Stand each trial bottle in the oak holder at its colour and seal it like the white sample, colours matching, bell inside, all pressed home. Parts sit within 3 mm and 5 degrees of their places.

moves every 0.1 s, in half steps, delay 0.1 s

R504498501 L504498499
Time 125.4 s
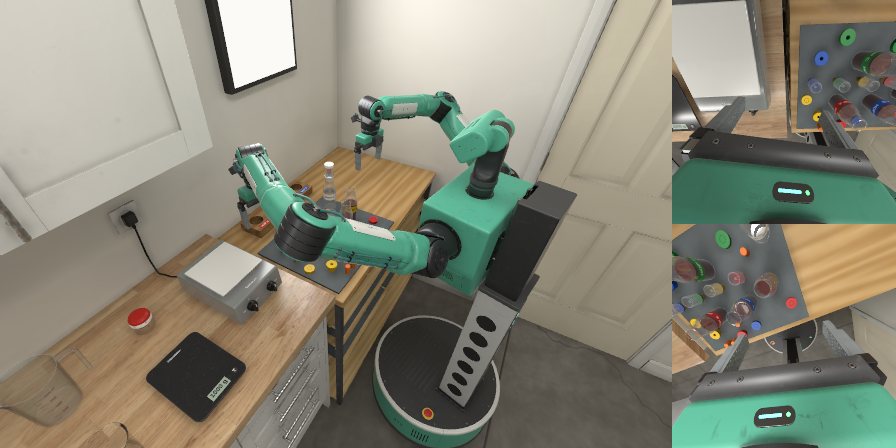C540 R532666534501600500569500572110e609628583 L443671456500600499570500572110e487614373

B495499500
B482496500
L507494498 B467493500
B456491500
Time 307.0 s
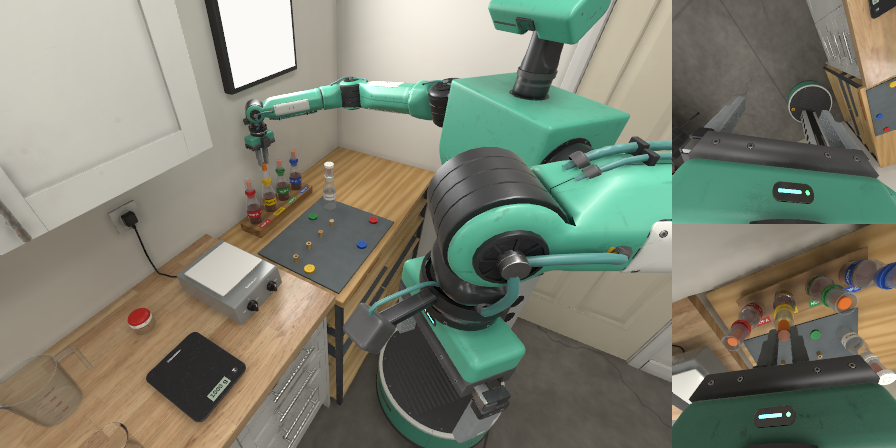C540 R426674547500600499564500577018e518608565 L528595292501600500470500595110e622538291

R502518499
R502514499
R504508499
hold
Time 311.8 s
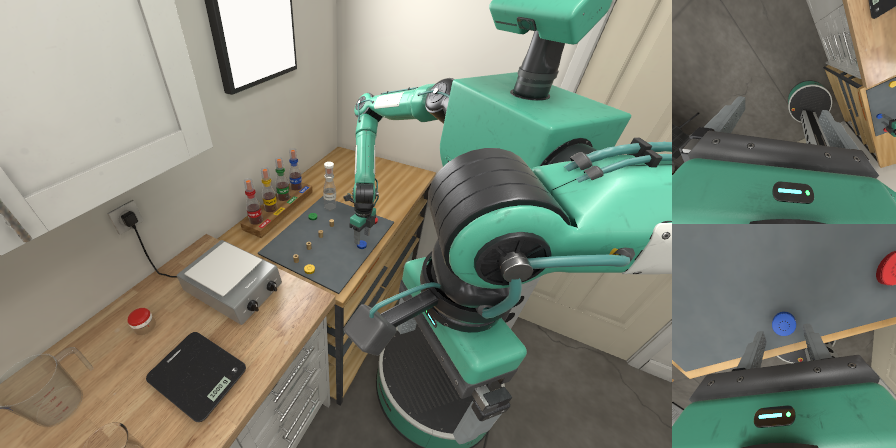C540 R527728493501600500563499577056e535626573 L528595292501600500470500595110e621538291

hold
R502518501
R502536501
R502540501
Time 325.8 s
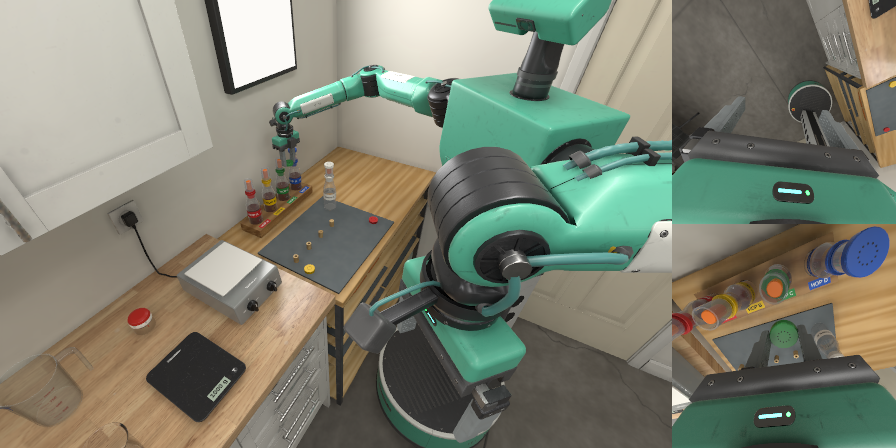C540 R448678561501600500563500577040e538602581 L528595292501600500470500595110e622538291

R452448544
R466484532
R480512517
R494514507
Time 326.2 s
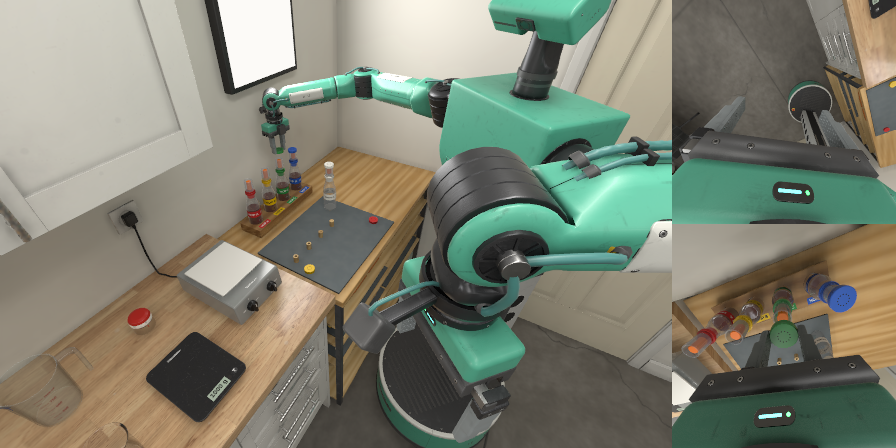C540 R439671569501600500563499577040e531602577 L528595292501600500470501595110e622538291

hold
hold
hold
R502514499
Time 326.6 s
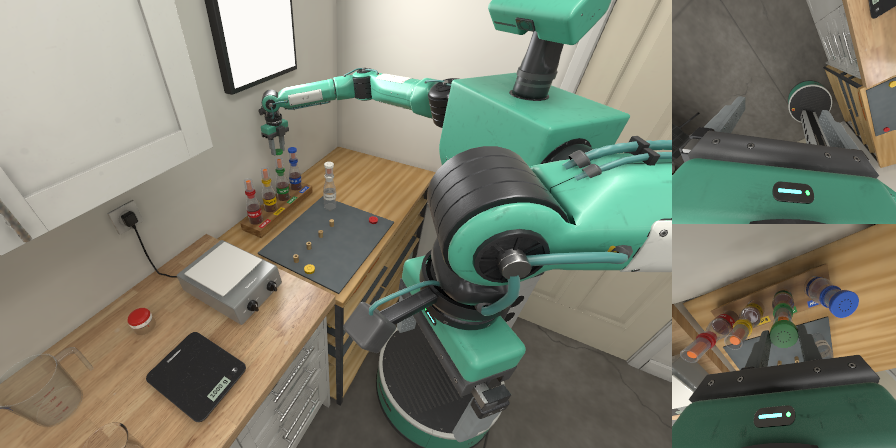C540 R438672569501600500563499577040e530603576 L528595292501600500470500595110e622538291

R501530498
R501532498
R502526501
R504522501
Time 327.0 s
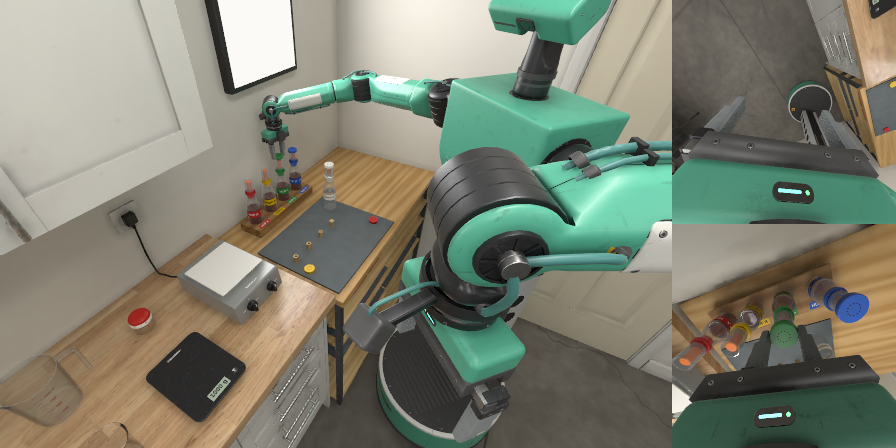C540 R438679569501600500563499577040e529605575 L528595292501600500470500595110e622538291

R504518499
R502516499
R502520499
R502520499500500500500
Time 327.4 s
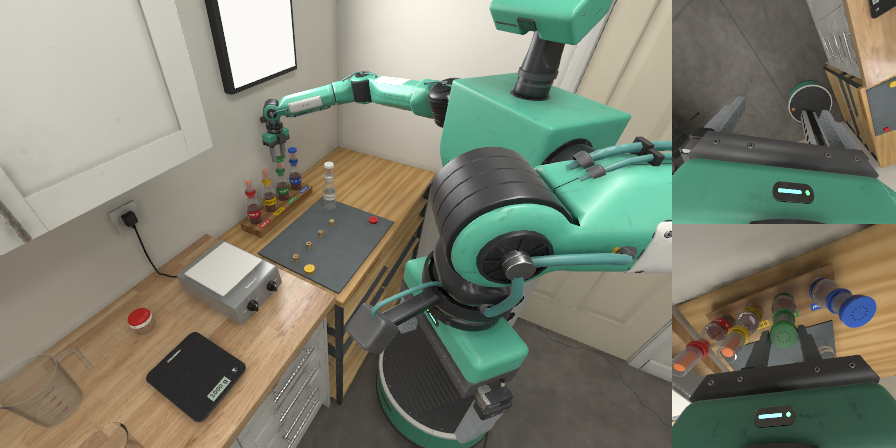C540 R438681569500600500564500577040e529606574 L528595292501600500470500595110e622538291

hold
R502510501
R502498501
R502488501
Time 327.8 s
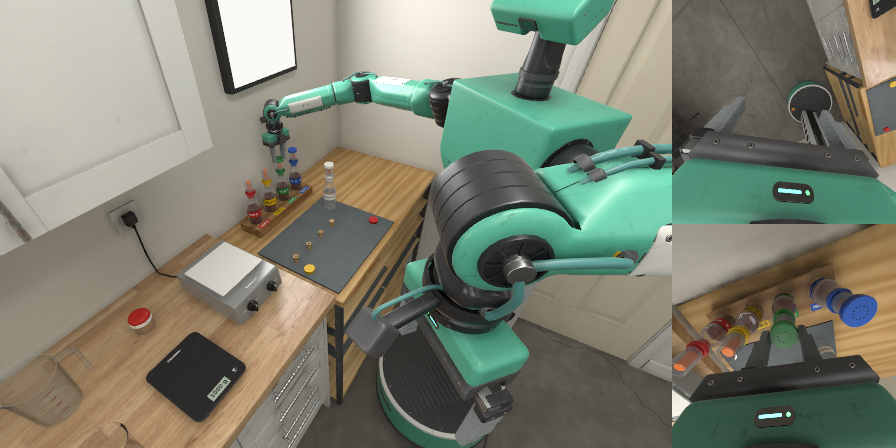C540 R438681569500600500564500577040e529606574 L528595292501600500470500595110e621538291

R504478501
R504476499
hold
R505490497
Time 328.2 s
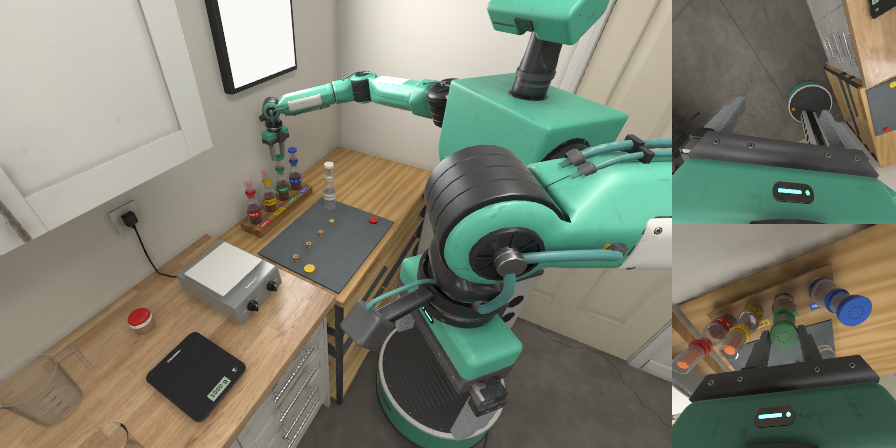C540 R438679569501600500563500577040e530605575 L528595292501600500470501595110e622538291

hold
hold
R501504498
R503510497
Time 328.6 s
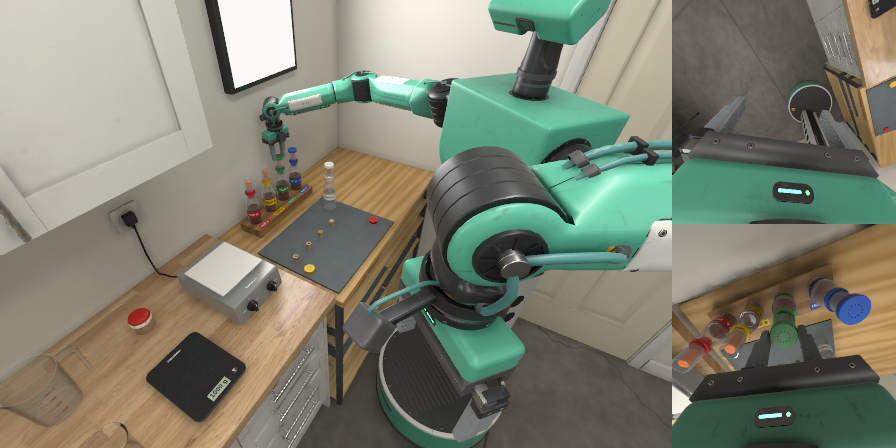C540 R438679569501600500564500577040e529605575 L528595292501600500470501595110e622538291

R505508497
R504502499
R504494499
hold
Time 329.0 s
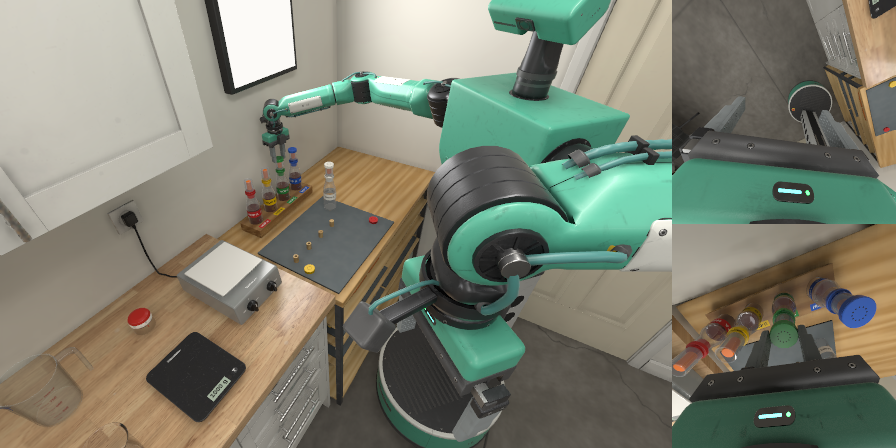C540 R438681569500600500564500577040e529606575 L528595292501600500470501595110e622538291

hold
R502498499500500500516
hold
hold
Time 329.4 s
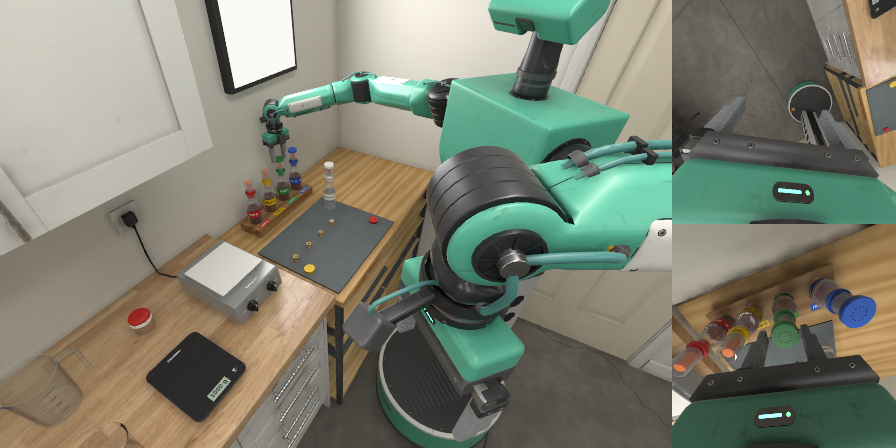C540 R438681569501600500564500577056e529606575 L528595292501600500470500595110e622538291

hold
R502496499
R503478497
R509458492
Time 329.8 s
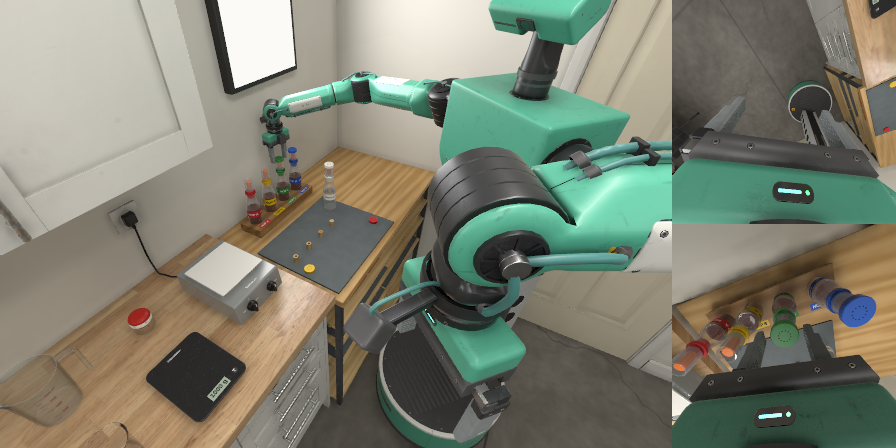C540 R438679569501600500563500577056e529605575 L528595292501600500470500595110e622538291

R533452474
R557458454
R575474443
R585488437
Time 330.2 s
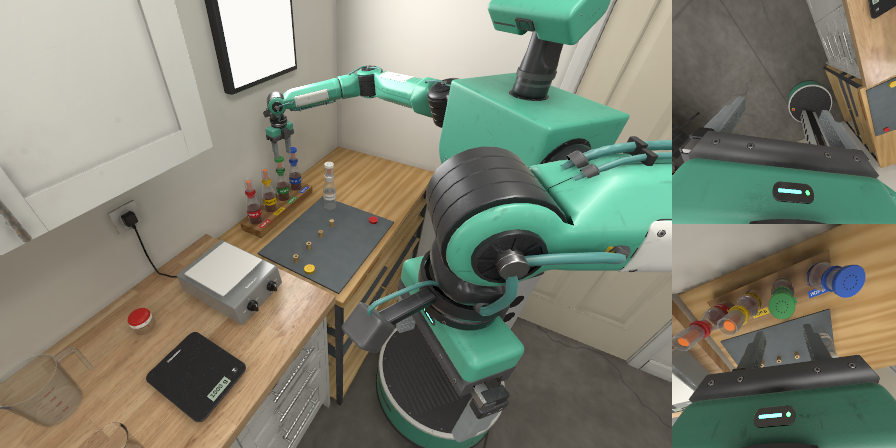C540 R448671560500600500563500577056e538600581 L528595292501600500470500595110e622538291

R590502441
R591510443
R592514448
R595518453
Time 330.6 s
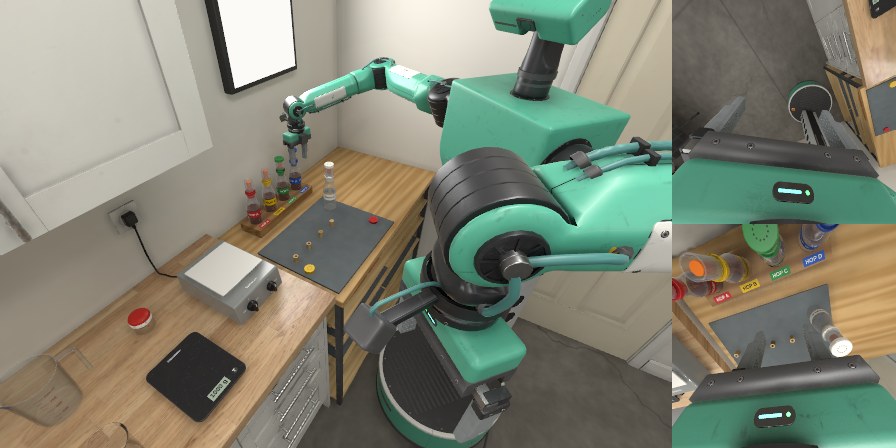C540 R467673548500600500564500577056e550595587 L528595292501600500470500595110e621538291

R596522455
R597526459
R598528464
R597530468
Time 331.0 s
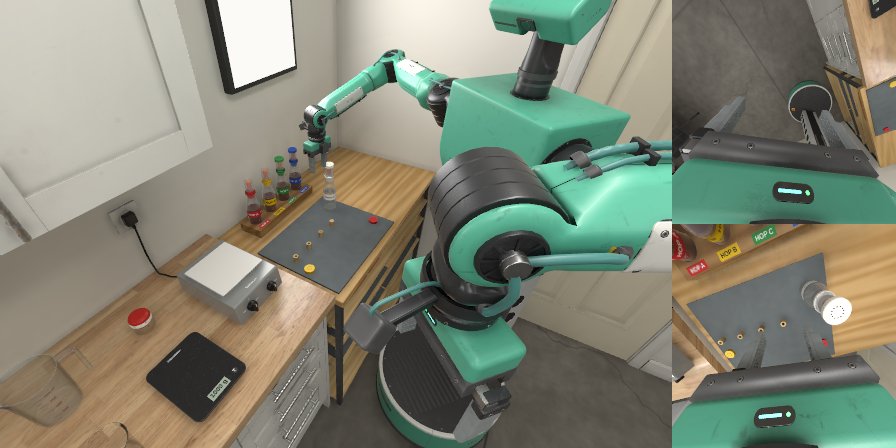C540 R485677540500600500564500577056e557591589 L528595292501600500470500595110e621538291

R598534470e535484510
R597538476
R593542479
R595546482
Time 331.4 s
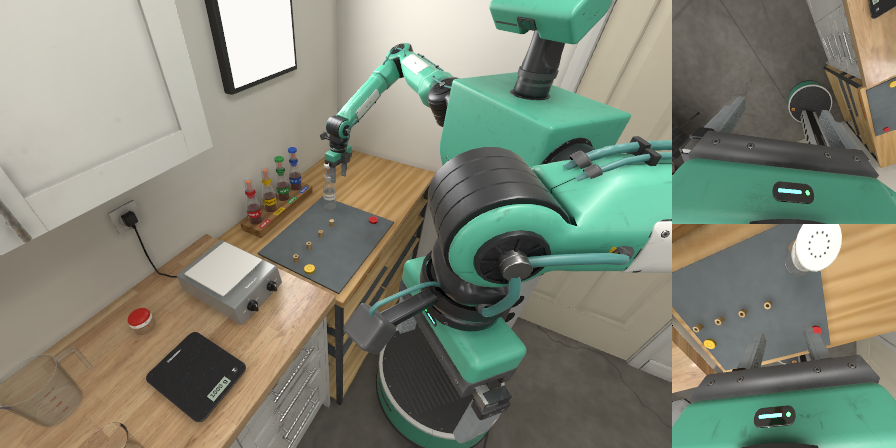C540 R506686535500600500564500577056e565586591 L528595292501600500470500595110e621538291

R591550487
R590556491
R585564493
R578570498
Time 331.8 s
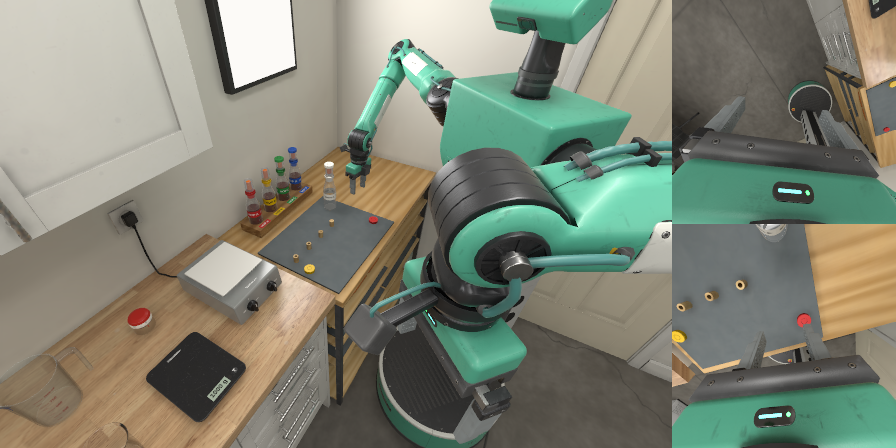C540 R525697532501600500564500577056e567583591 L528595292501600500470500595110e621538291

R569578499
R558584502
R543586502
R530582503
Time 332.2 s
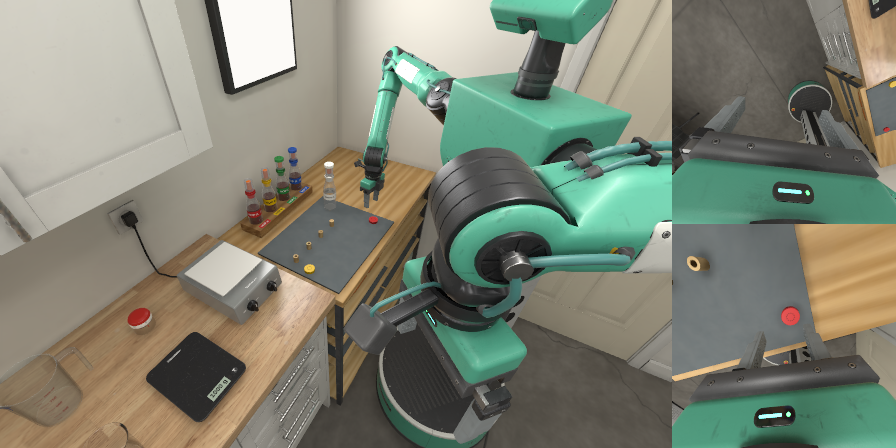C540 R540718532501600500564500577056e558592590 L528595292501600500470500595110e621538291

R518566503
R508546502
R502522499499500502500
R502504499
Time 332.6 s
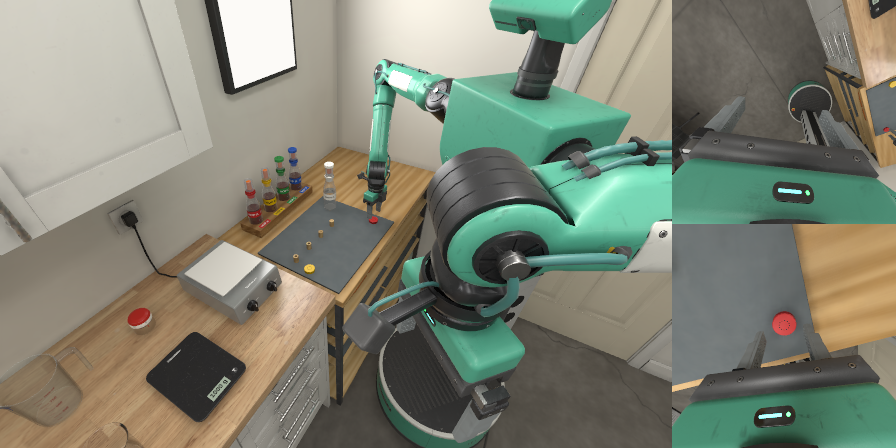C540 R542728532501600499564500577056e553598588 L528595292501600500470500595110e621538291

hold
hold
hold
hold
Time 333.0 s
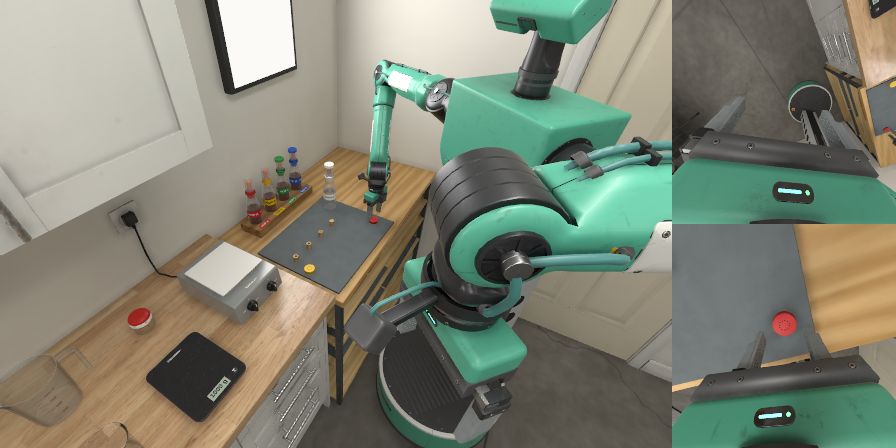C540 R542728532500600499564500577056e553599588 L528595292501600500470500595110e621538291

R501500502
R501500502
hold
hold
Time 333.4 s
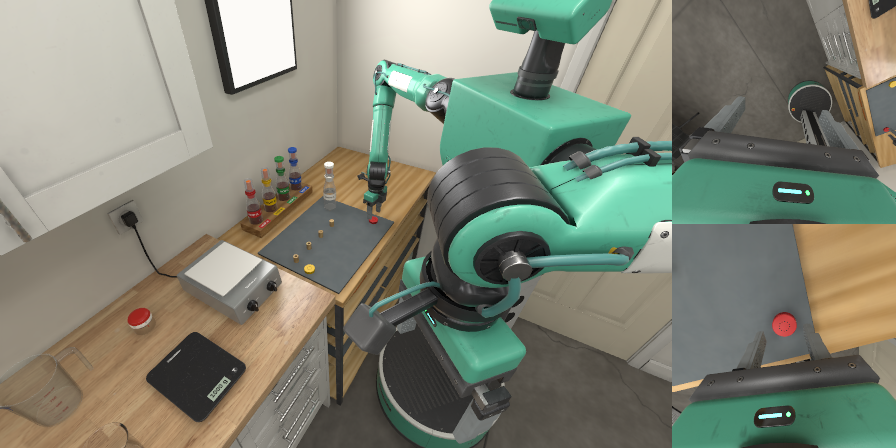C540 R542728532500600499564500577056e553599588 L528595292501600500470500595110e621538291

R502518501
R502534501501500498500
R502536501
R502530501
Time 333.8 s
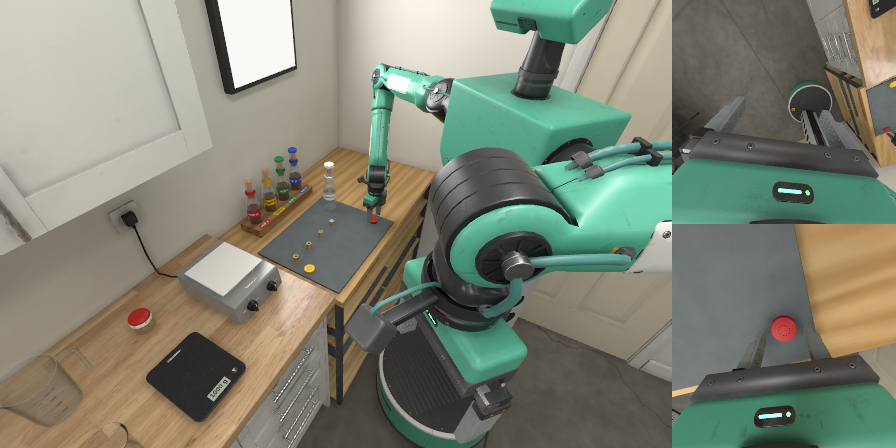C540 R542733533501600500564500577056e551602587 L528595292501600500470500595110e621538291

R502516501
R502504501
hold
hold
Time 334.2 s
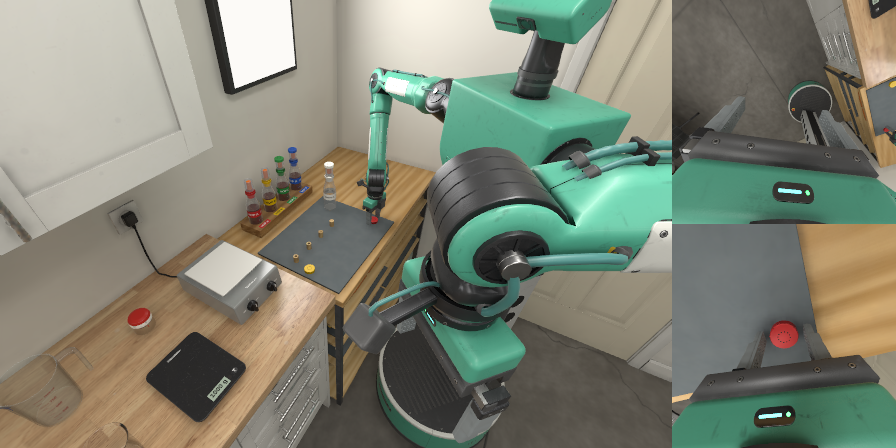C540 R542737533501600500564500577056e549605586 L528595292501600500470500595110e621538291

R502498499500500500460
R502498501500500500460
R502500501500500500460
R502500501500500500490
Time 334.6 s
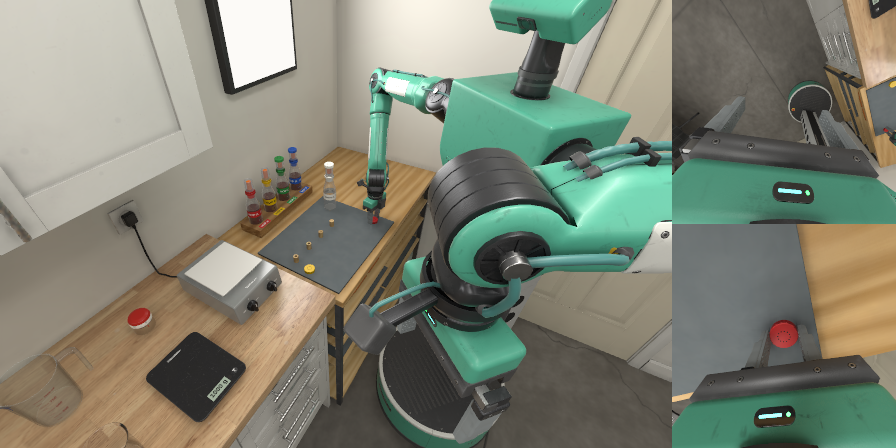C540 R542737533501600500564500577040e549605586 L528595292501600500470500595110e621538291

R502496499500500500490
R498478499499500502490
R489456501
R467438499
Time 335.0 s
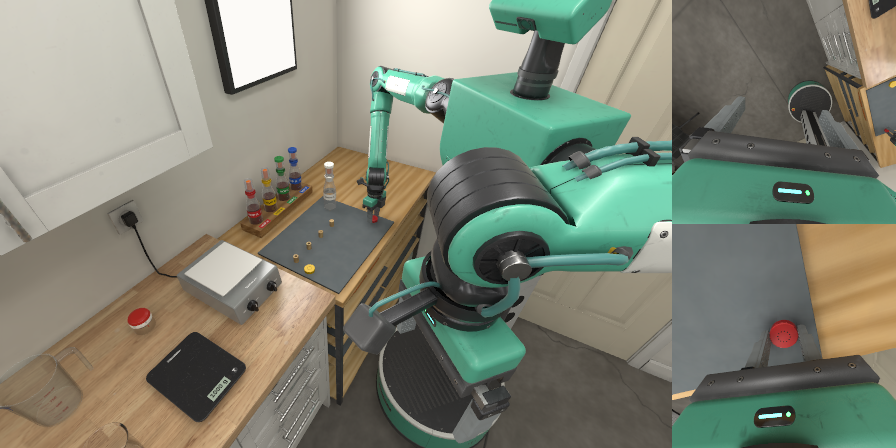C540 R541733532501600499564500577040e550604586 L528595292501600500470500595110e621538291

R443428496
R426428495
R418434495
R411438497
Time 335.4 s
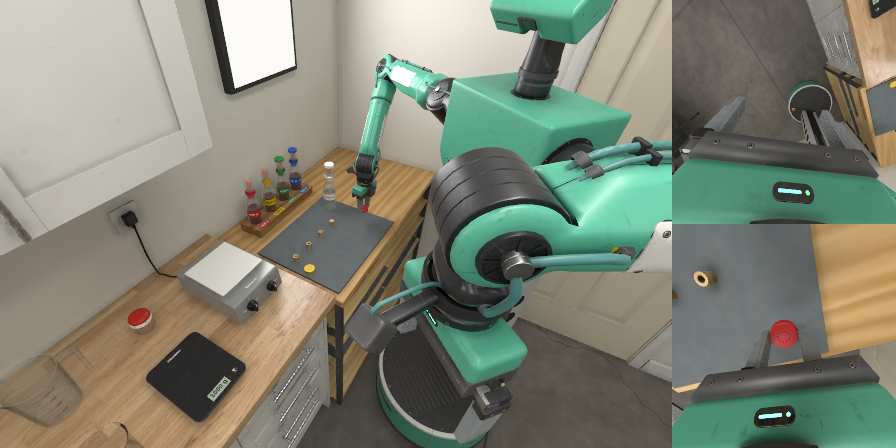C540 R528719532501600499564500577040e555595588 L528595292501600500470500595110e621538291

R409440497
R409442497
R408442494
R408446494
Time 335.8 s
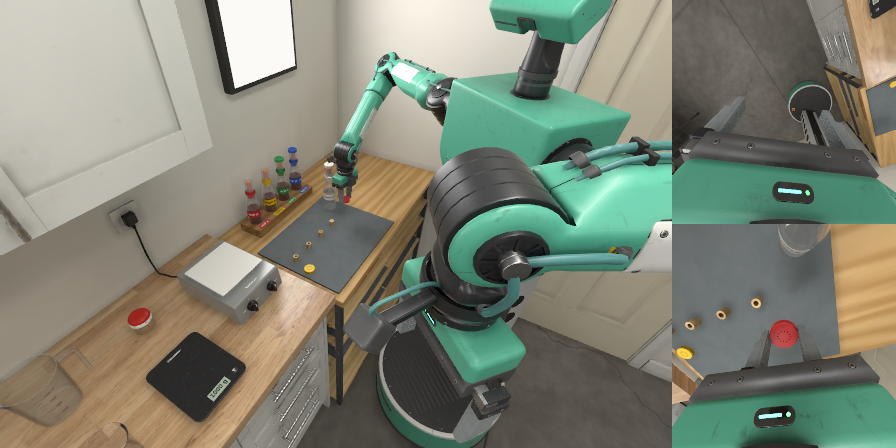C540 R505704531501600499564500577040e554594588 L528595292501600500470500595110e621538291

R406448496
R406448496
R406448496
R406448496502502501500
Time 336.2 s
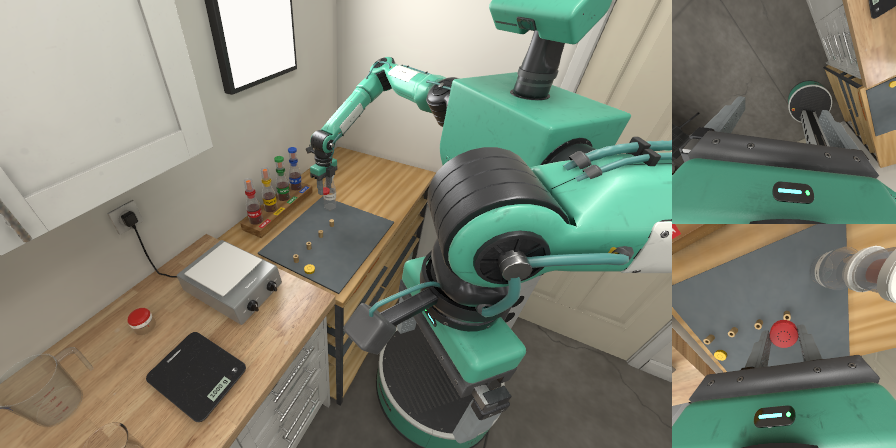C540 R487695530501600499564500577040e549597586 L528595292501600500470500595110e621538291

R404450495e443518473
R404452495e444512471
R401450496
R406456496
